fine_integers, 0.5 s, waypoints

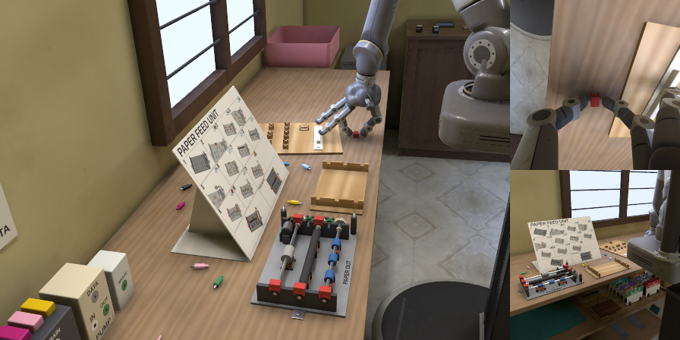R 425 -239 28, 13 -10 -99, 93 37 9, 25, tips 0 -25 176, 30 119 162, 0 23 178, -30 125 157. Base. Camera 146 1275 686, 35 -81 -46, -93 -37 -6
42508,-23887,2824,16837,24580,-96,2454,0,-2498,17554,3034,11886,16205,0,2286,17805,-3034,12466,15704,0,0,0

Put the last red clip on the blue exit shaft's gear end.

42512,-23889,2833,16834,24580,-97,781,0,-1731,17548,3034,12444,15643,0,1285,17808,-3034,12492,15716,7,0,0
